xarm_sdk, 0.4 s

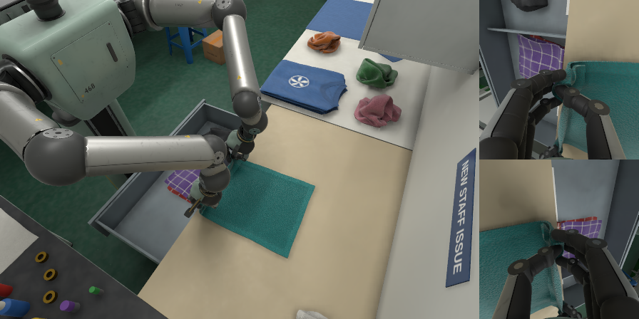R 509 -99 840, -36 3 -93, -93 0 36, 1, tips 0 -5 143, 23 -1 143, 0 13 148, -23 0 143. L 506 104 842, -37 -2 -93, 93 0 -37, 0, tips 0 3 142, 23 0 143, 0 -14 148, -23 0 144. Base. Camera 832 -357 1592, -32 49 -81, 87 49 -4
right.set_servo_cartesian([509.1, -99.4, 840.0, 158.7, 1.6, -90.4])
right.set_gripper_position(4)
right.move_thumb(0.0, -5.1, 142.6)
right.move_index(23.0, -1.3, 142.5)
right.move_middle(0.0, 13.3, 147.8)
right.move_ring(-23.0, -0.4, 143.3)
left.set_servo_cartesian([506.5, 103.6, 842.0, -158.1, 0.9, 90.2])
left.set_gripper_position(1)
left.move_thumb(0.0, 3.5, 141.9)
left.move_index(23.0, 0.4, 143.1)
left.move_middle(0.0, -14.3, 148.1)
left.move_ring(-23.0, -0.3, 144.1)
base.move(0.0, 0.0, 0.0)

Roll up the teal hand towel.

right.set_servo_cartesian([518.6, -100.0, 830.2, 152.7, 1.4, -90.1])
right.set_gripper_position(0)
right.move_thumb(0.0, 11.8, 132.7)
right.move_index(23.0, -3.9, 141.0)
right.move_middle(0.0, -5.0, 140.4)
right.move_ring(-23.0, -5.0, 141.0)
left.set_servo_cartesian([517.2, 104.2, 832.2, -152.1, 1.0, 90.2])
left.set_gripper_position(0)
left.move_thumb(0.0, -12.7, 132.6)
left.move_index(23.0, 3.7, 141.5)
left.move_middle(0.0, 5.1, 140.7)
left.move_ring(-23.0, 5.0, 141.3)
base.move(-0.1, 0.0, 0.0)
